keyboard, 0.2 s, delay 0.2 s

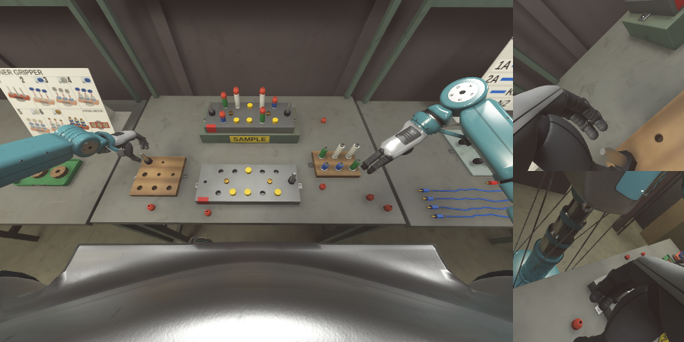R 367 443 277, 0 100 0, -92 0 -39, 45, tips 15 17 124, 24 77 125, 6 77 125. L -454 547 400, 1 100 0, -1 0 -100, 46, tips 15 -16 124, 24 -77 125, 6 -77 125. Base. Head 0 60. Camera 636, 0 87 50, 100 0 0

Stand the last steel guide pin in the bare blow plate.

L> a1 f1
